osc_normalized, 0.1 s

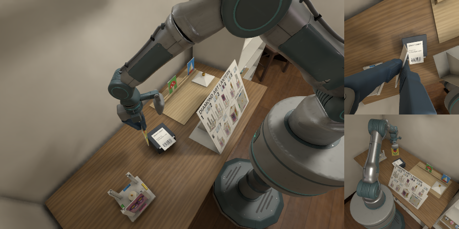R 557 366 243, 0 0 -100, -58 -82 0, 2. Base. Camera 178 533 823, 44 -40 -80, -76 -65 -9

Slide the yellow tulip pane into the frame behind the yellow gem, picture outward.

[-0.073, 0.127, 0.029, -0.003, 0.000, 0.093, 1.00, 0.000, 0.000, 0.000]
